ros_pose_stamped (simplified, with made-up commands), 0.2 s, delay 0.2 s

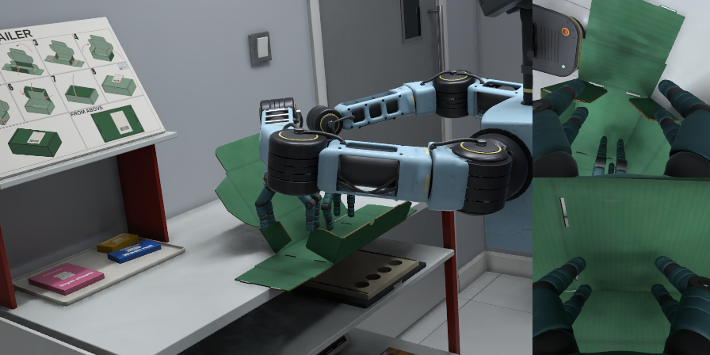R 543 -42 893, 0 0 -100, -4 100 0, 75, tips 19 -47 132, 19 45 132, -19 45 132, -19 -45 132. L 518 147 945, -1 0 -100, 96 28 -1, 80, tips 18 48 131, 19 -48 131, -19 -49 131, -19 49 131. Base. Camera -377 1260 1412, 63 -74 -25, -78 -62 -11
right_pose: {position: {x: 0.5429, y: -0.0419, z: 0.8927}, orientation: {x: 0.022, y: -1.000, z: 0.001, w: 0.002}}
right_gripper: {position: 0.0754}
right_thumb: {thumb_x: 0.0185, thumb_y: -0.0465, thumb_z: 0.1316}
right_index: {index_x: 0.0186, index_y: 0.0451, index_z: 0.1316}
right_middle: {middle_x: -0.0186, middle_y: 0.0452, middle_z: 0.1316}
right_ring: {ring_x: -0.0186, ring_y: -0.0451, ring_z: 0.1315}
left_pose: {position: {x: 0.5185, y: 0.1467, z: 0.9454}, orientation: {x: -0.598, y: -0.801, z: 0.002, w: 0.003}}
left_gripper: {position: 0.0804}
left_thumb: {thumb_x: 0.0183, thumb_y: 0.0485, thumb_z: 0.1315}
left_index: {index_x: 0.0186, index_y: -0.0482, index_z: 0.1311}
left_middle: {middle_x: -0.0186, middle_y: -0.0485, middle_z: 0.1311}
left_ring: {ring_x: -0.0186, ring_y: 0.0485, ring_z: 0.1313}
base: {forward: 0.0000, left: 0.0000, turn_left: 0.000}

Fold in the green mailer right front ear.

right_pose: {position: {x: 0.5335, y: -0.0692, z: 0.9352}, orientation: {x: 0.160, y: -0.987, z: 0.000, w: 0.001}}
right_gripper: {position: 0.0812}
right_thumb: {thumb_x: 0.0185, thumb_y: -0.0492, thumb_z: 0.1315}
right_index: {index_x: 0.0186, index_y: 0.0483, index_z: 0.1316}
right_middle: {middle_x: -0.0186, middle_y: 0.0483, middle_z: 0.1316}
right_ring: {ring_x: -0.0186, ring_y: -0.0491, ring_z: 0.1314}
left_pose: {position: {x: 0.5189, y: 0.1245, z: 0.9506}, orientation: {x: -0.431, y: -0.903, z: -0.003, w: 0.002}}
left_gripper: {position: 0.0806}
left_thumb: {thumb_x: 0.0182, thumb_y: 0.0486, thumb_z: 0.1315}
left_index: {index_x: 0.0186, index_y: -0.0485, index_z: 0.1311}
left_middle: {middle_x: -0.0186, middle_y: -0.0489, middle_z: 0.1311}
left_ring: {ring_x: -0.0186, ring_y: 0.0489, ring_z: 0.1312}
base: {forward: -0.0001, left: 0.0001, turn_left: 0.000}
